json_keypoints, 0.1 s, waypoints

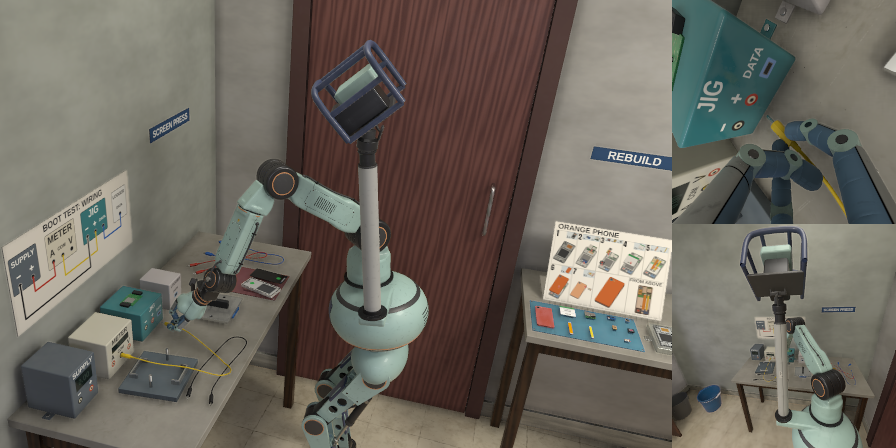R 517 315 844, 65 1 -76, -76 -1 -65, 15, tips 0 26 110, 12 3 144, -9 1 144. Base. Camera -265 1780 2006, 17 -88 -43, -97 -23 8
{"arm": {"points": [439.5, 314.1, 935.8, 530.8, 315.3, 855.9, 503.8, 314.9, 832.9], "thumb": [0.0, 25.5, 109.7], "index": [11.9, 2.8, 144.5], "middle": [-9.4, 1.4, 143.6]}, "base": [0.0, 0.0, 0.000]}

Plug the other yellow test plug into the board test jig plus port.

{"arm": {"points": [447.7, 314.3, 936.8, 533.2, 314.1, 851.9, 517.6, 314.1, 838.7], "thumb": [0.0, 25.6, 109.6], "index": [-0.4, 0.8, 138.6], "middle": [1.6, 1.0, 138.4]}, "base": [0.4, 0.1, -0.001]}
